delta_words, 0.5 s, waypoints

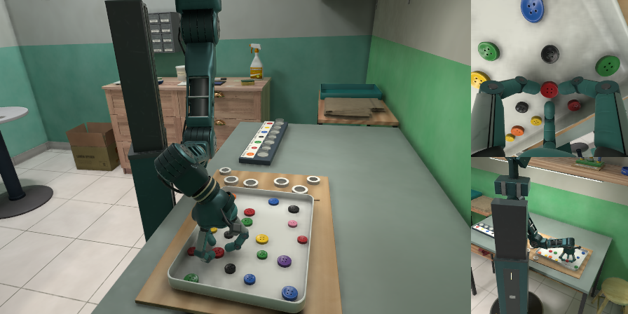R -62 485 555, 0 100 0, -100 0 -2, 33, tips 0 -25 136, 21 12 136, -22 12 136. Base. Camera 509, -2 41 91, 100 4 0

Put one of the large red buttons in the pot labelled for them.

R down 6 ccw 1 close 5t500505500i496498500m504498500 B500500500
